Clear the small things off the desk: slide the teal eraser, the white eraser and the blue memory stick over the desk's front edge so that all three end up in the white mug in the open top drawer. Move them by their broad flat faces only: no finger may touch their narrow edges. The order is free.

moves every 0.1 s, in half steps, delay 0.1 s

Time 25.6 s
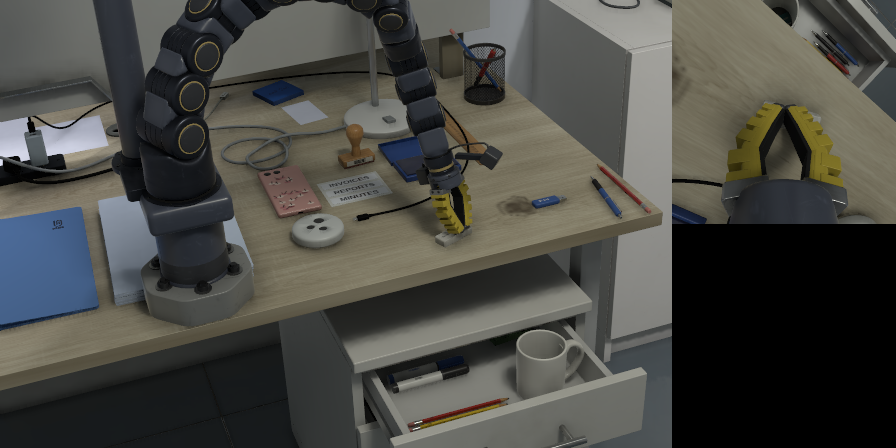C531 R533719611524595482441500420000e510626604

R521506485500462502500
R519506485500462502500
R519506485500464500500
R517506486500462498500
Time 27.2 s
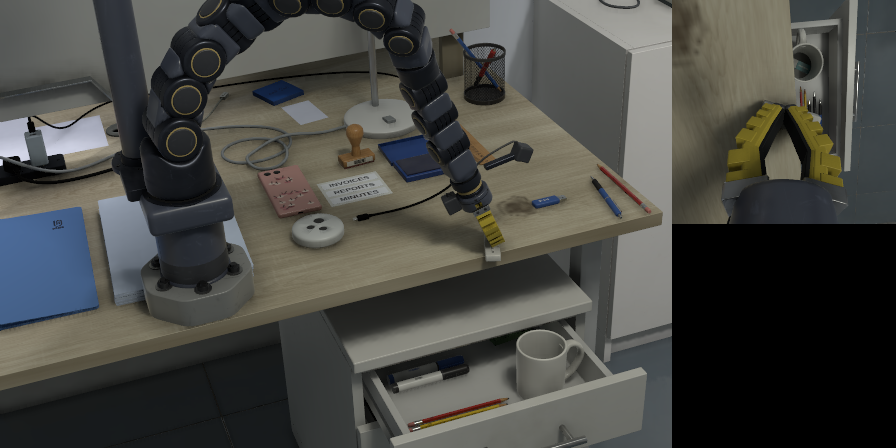C531 R544719601537593506512502401000e513627584

R501470494523498509500
R501472487529498511500
R502478481534498514500
R501486477534500514500
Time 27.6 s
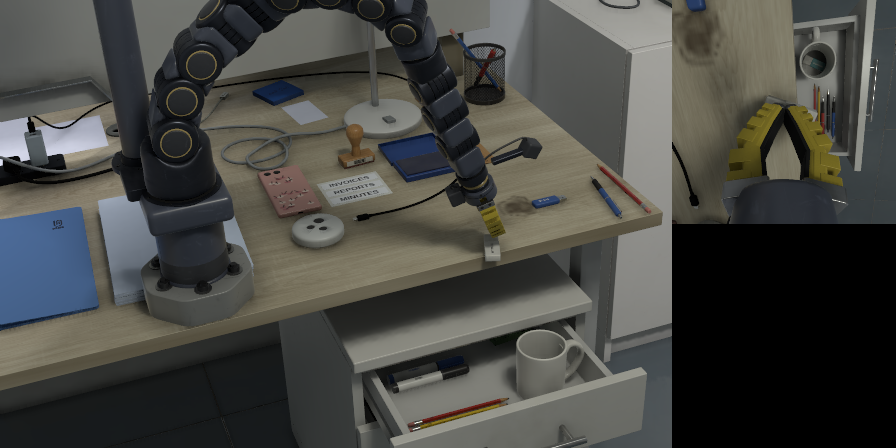C531 R544713599529592525512523403000e514621576

R500490473534500512500
R500492473534498512500
R501494471536498512500
R499498471536498512500
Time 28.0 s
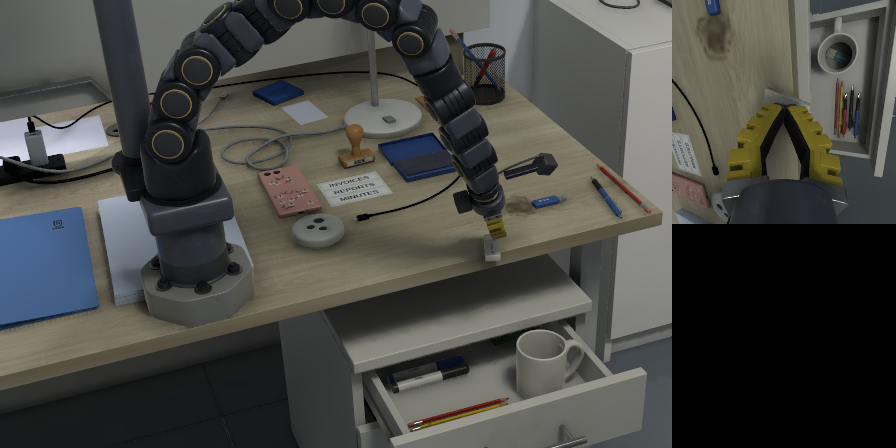C531 R544711593521585548509547412000e516623564

R497500470535498510500
R499500469535500508500
R497502470535500508500
R498502467535500508500
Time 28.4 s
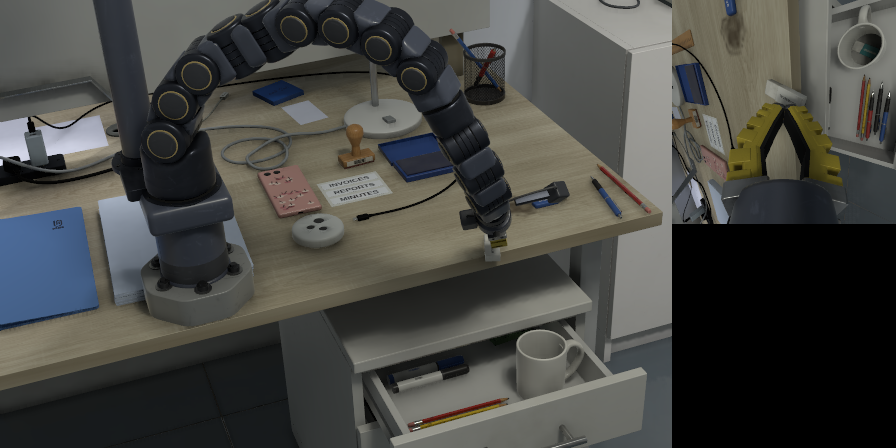C531 R544711587515571569505569428000e517631551

R497504470535500508500
R493510471536500506500
R490514476536502504500
R488518476536502504500
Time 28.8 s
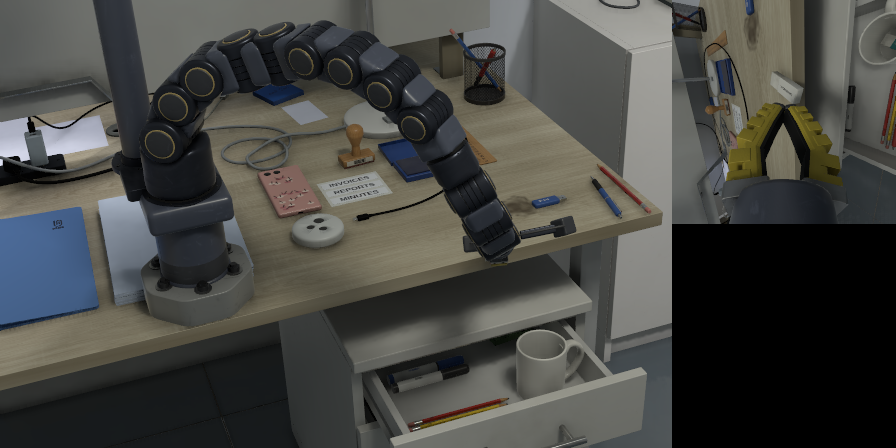C531 R543713581512551585502585448000e516643540

R486522483536502504500
R487526489535502502500
R488530495535502502500
R491530496535502500500
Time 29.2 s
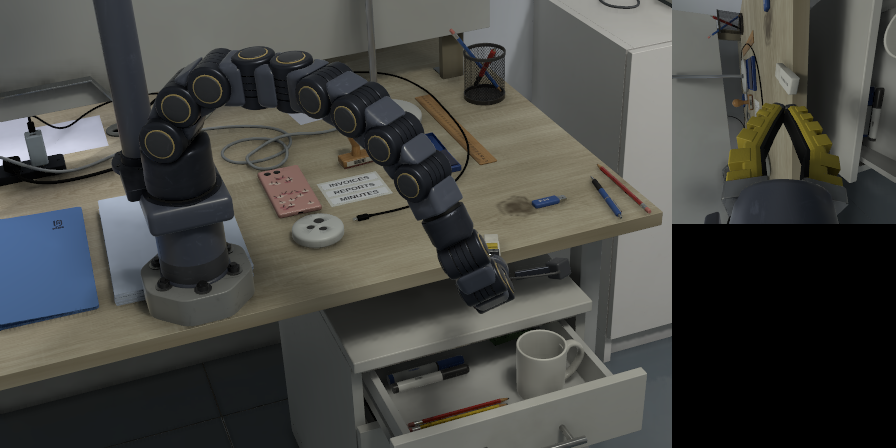C531 R540718578513527595499596472000e514660535

R492530500533500500500e491588490
R497528503527500500500e491578488
R499516502516500500500
hold
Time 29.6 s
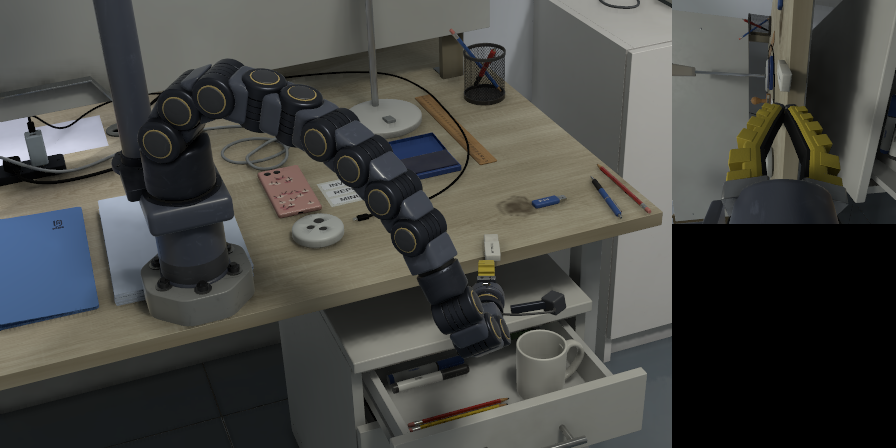C531 R539723578513509599499600491000e512676533

R500502500
hold
R500500502500500500532
R503500512
R506502523
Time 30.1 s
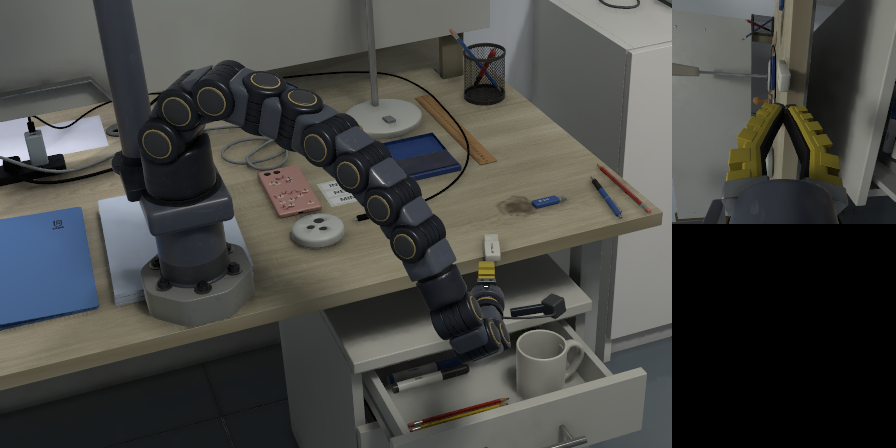C531 R539723579513509599499600492005e512676534

R509502531e509498510
R511504536e511498512
R509502539
R511502536
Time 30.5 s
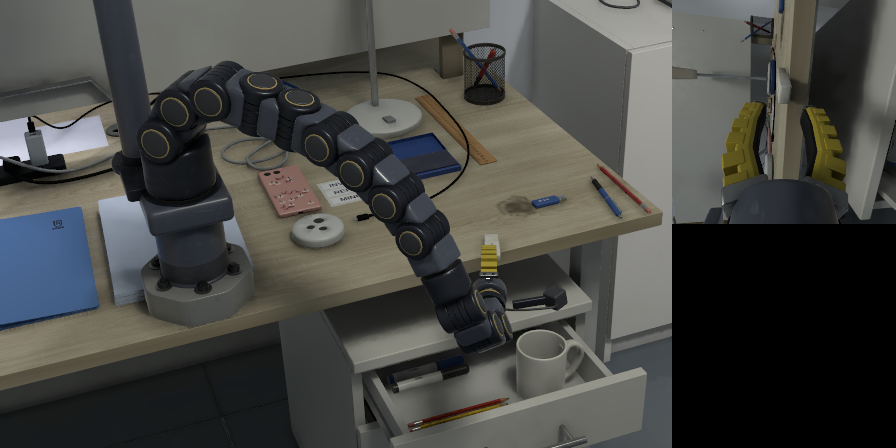C531 R541724586513508599499600492034e515676537

R509502529
R507502519
R502500510
R501500504
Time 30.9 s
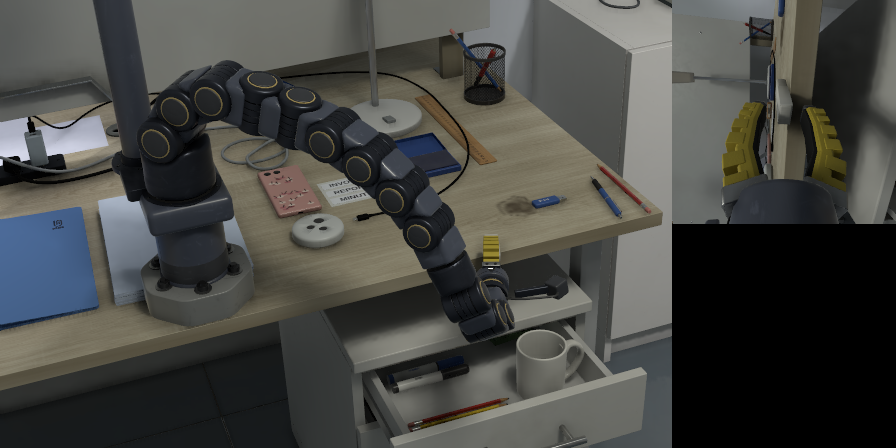C531 R542724591513509599499600491034e516676540

hold
hold
R500498500500502500473
hold
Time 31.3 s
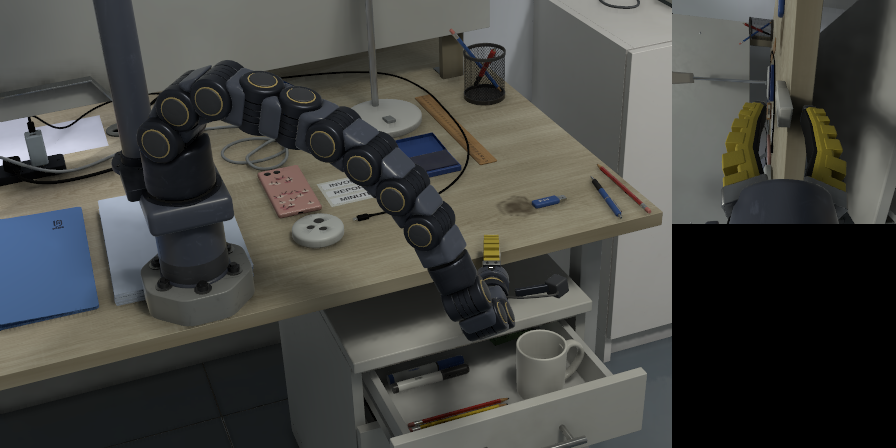C531 R542724591514509599499600491032e516676541

R500500500500500500500
hold
R501500496
R503496479
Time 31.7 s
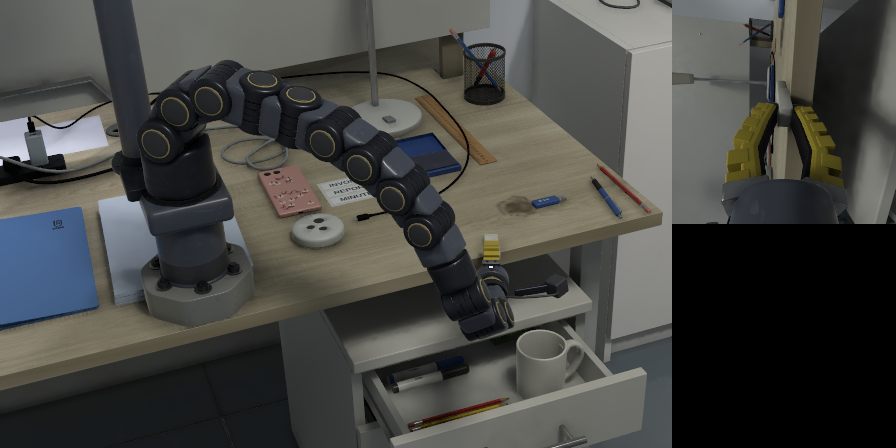C531 R542724591513509599499600491010e516676540

R505494460498500500500
R510496446485500499500
R514498445475500498500
R516504457467502498500
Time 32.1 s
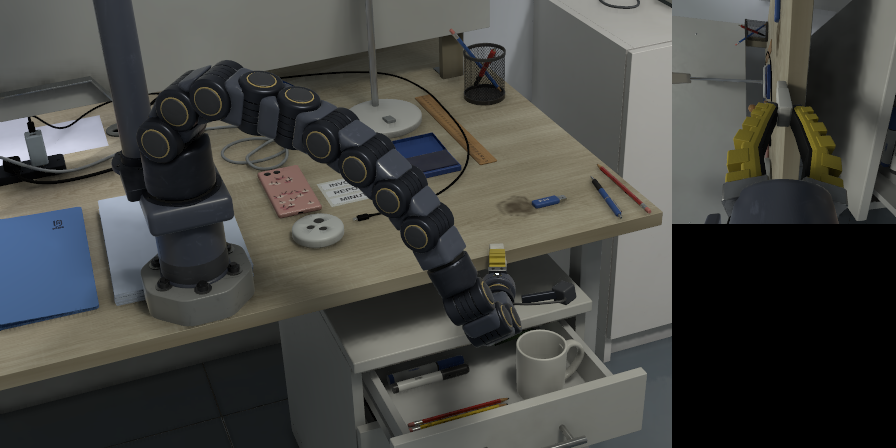C531 R544723581514518597500598482010e515672535

R518514473462502497500
R520522489460500497500
R521524501462500497500
R520524507462500497500
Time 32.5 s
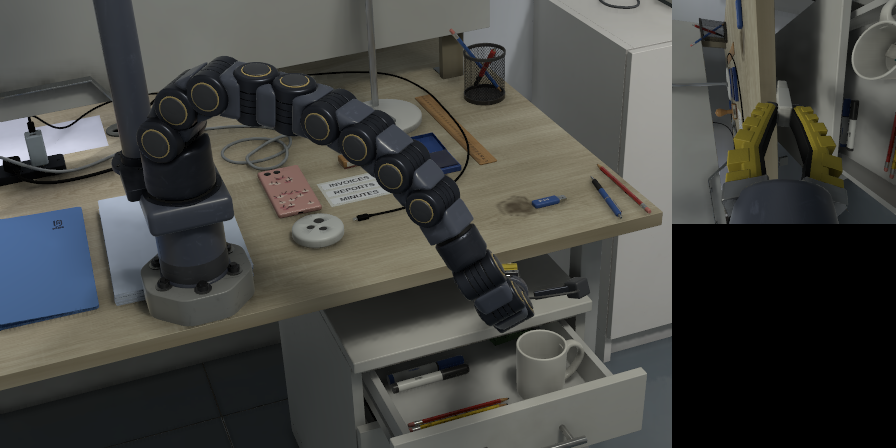C531 R549727578515544589502590456010e518663538

R521526509463500499500
R519526510463500499500
R521524509460500497500
R521522511460498497500
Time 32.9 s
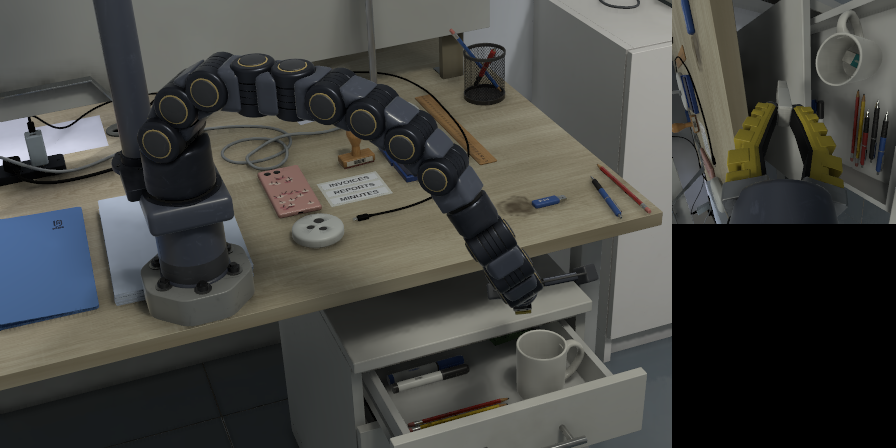C531 R554733580516569570503571430010e522656546

R520524514463498499500
R518526516463500499500
R516526515463500499500
R513526513461498499500
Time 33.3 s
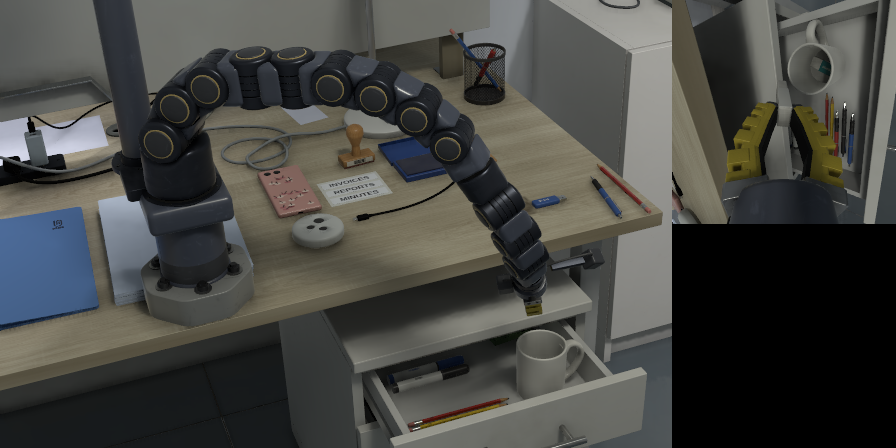C531 R557739583515584552504552415010e526653558

R512528514463498499500
R510528514467498500500
R505526511475498500500
R503516505485500499500
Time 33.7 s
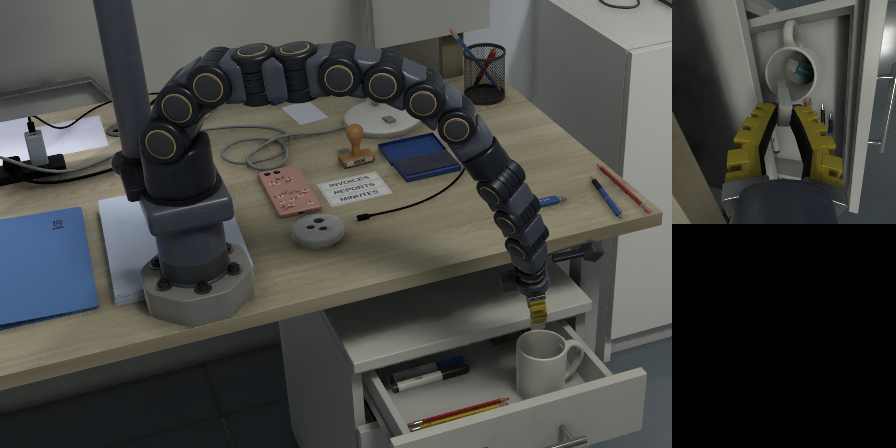C531 R558745585515594531506530405010e528654570

hold
R500500500
hold
R500504502
R504524507
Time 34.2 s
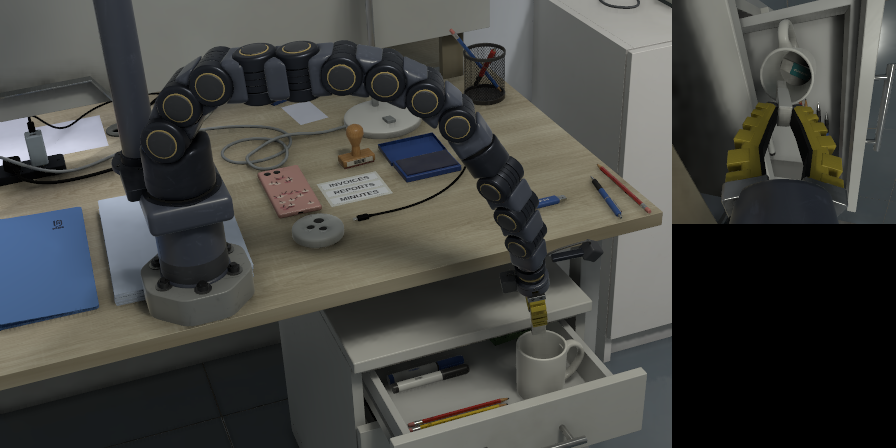C531 R558745586515595529506528404010e528655571

R507546513
R507564519
R509568520
R509560519
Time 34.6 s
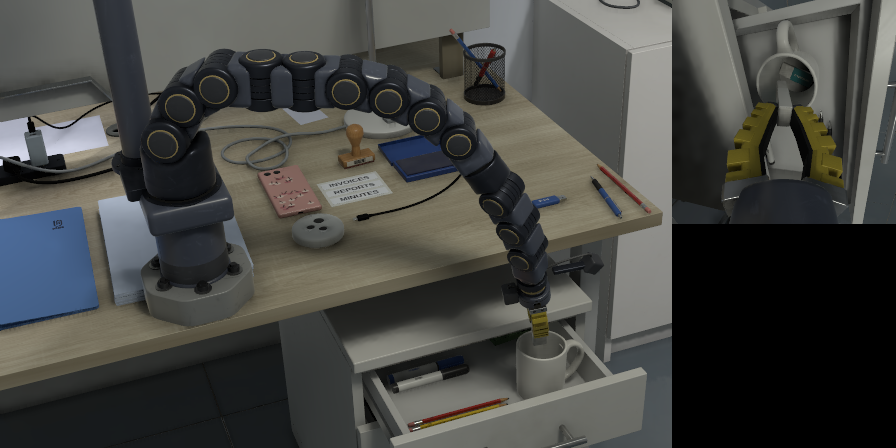C531 R560756589515595529506528404010e529668574

R508546515
R503534512
R504522509
R501512504
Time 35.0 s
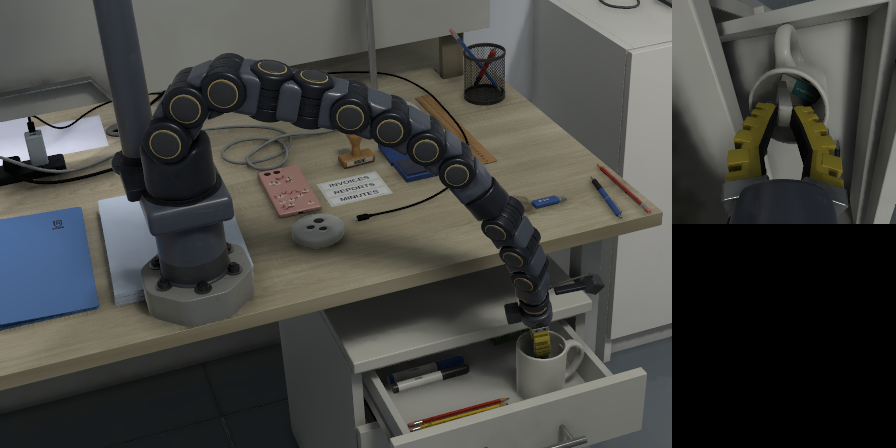C531 R562765591515595529506528404010e528677577

hold
hold
hold
R500500500500500500508
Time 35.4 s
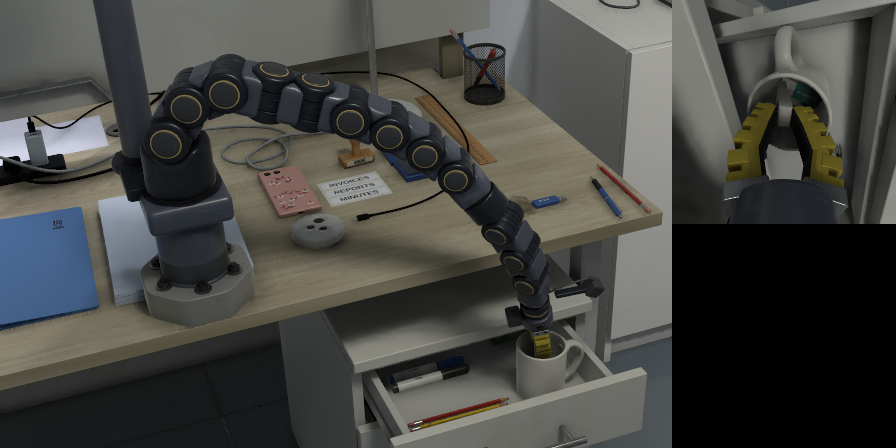C531 R562766592515595529506528404010e528677577

hold
hold
hold
R500488498
